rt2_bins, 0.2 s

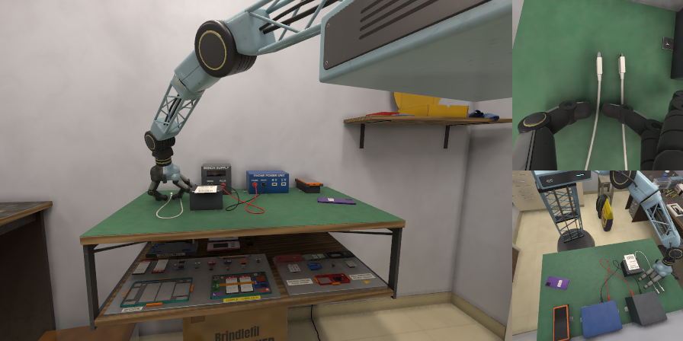R 965 393 826, 37 -11 -92, -14 -99 6, 13, tips 0 -20 157, 30 124 158, 0 17 160, -30 125 157. Camera -81 423 1076, 92 -38 -12, -38 -92 1

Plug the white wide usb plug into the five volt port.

0 128 128 128 128 128 128 244 128 129 129 128 128 128 128 125 128 128 128 128
